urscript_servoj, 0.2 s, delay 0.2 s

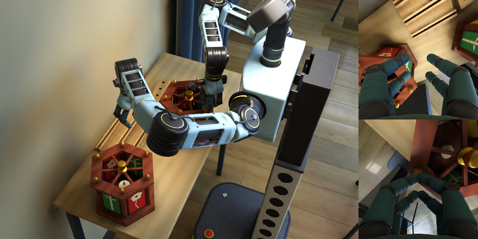R joints 99 11 -85 127 -79 89 -17, 230 26 213, 0 0 -100, 69 -72 0, 0, tips 19 -5 130, 19 7 131, -19 6 132, -19 -6 132. L joints 130 54 -123 110 -69 84 -71, 444 240 245, 0 0 -100, -48 -88 0, 28, tips 18 22 131, 19 -22 131, -19 -22 131, -19 22 131. Torso joints 696. Base. Camera -65 1085 1285, 25 -64 -73, -92 -39 2
servoj([1.7324, 0.1874, -1.4870, 2.2233, -1.3795, 1.5609, -0.2906]) # right
rq_move(255) # right
set_thumb([0.019, -0.005, 0.130]) # right
set_index([0.019, 0.007, 0.131]) # right
set_middle([-0.019, 0.006, 0.132]) # right
set_ring([-0.019, -0.006, 0.132]) # right
servoj([2.2769, 0.9494, -2.1506, 1.9141, -1.1973, 1.4640, -1.2464]) # left
rq_move(192) # left
set_thumb([0.018, 0.022, 0.131]) # left
set_index([0.019, -0.022, 0.131]) # left
set_middle([-0.019, -0.022, 0.131]) # left
set_ring([-0.019, 0.022, 0.131]) # left
set_torso([0.696])
set_base([0.000, 0.000, 0.0000])

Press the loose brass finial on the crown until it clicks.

servoj([1.7110, 0.1902, -1.5261, 2.2281, -1.4179, 1.5405, -0.2939]) # right
rq_move(254) # right
set_thumb([0.019, -0.001, 0.128]) # right
set_index([0.019, -0.001, 0.127]) # right
set_middle([-0.019, -0.004, 0.126]) # right
set_ring([-0.019, 0.004, 0.126]) # right
servoj([2.2729, 0.9438, -2.1502, 1.9043, -1.1952, 1.4638, -1.2514]) # left
set_base([0.000, 0.000, -0.0001])
